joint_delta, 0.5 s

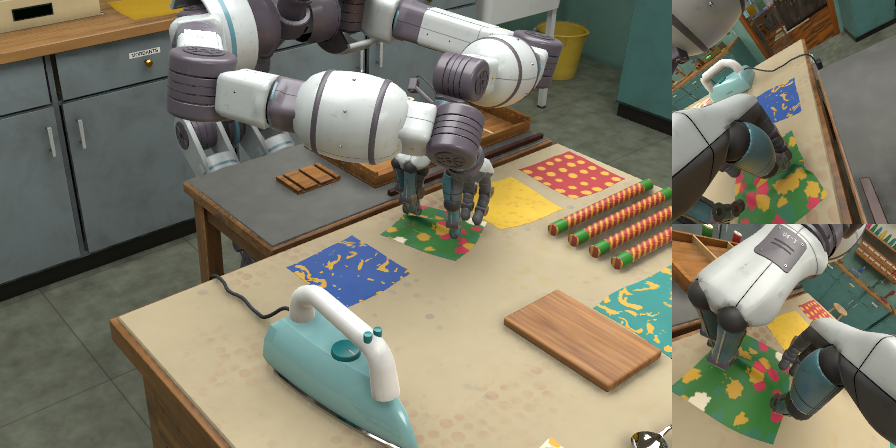R joints -43 146 76 72 138 -76 -78, 821 -105 41, -2 1 -100, -33 94 2, 42, tips 21 27 154, 30 89 154, 6 89 154. L joints 118 26 -74 100 84 -64 0, 718 -138 42, 1 -3 -100, -29 96 -4, 0, tips 17 -53 153, 26 -63 155, 6 -60 154. Torso joints 274. Base. Camera 1708 -1092 808, -68 53 -51, 61 79 0

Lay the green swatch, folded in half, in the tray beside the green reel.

R481506513496488490482499t500500500i500500500m500499500 L502502497507483501532500t504501501i504499500m500496500 B500500500
